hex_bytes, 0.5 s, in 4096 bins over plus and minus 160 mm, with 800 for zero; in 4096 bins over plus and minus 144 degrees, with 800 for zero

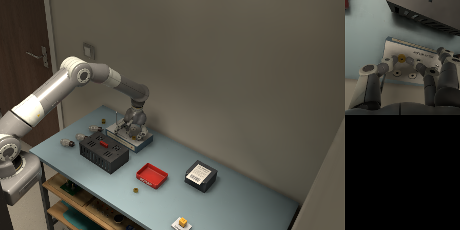R -96 1194 1455, -6 100 2, -92 -7 38, 19, tips 0 -24 176, 30 95 176, 0 18 178, -30 95 176. Base. Camera 1272, 5 58 81, 100 -9 0

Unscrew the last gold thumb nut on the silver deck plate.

7FF7EB8027FE7CBAF2D328007CF80580080080080082D803800800800800800800
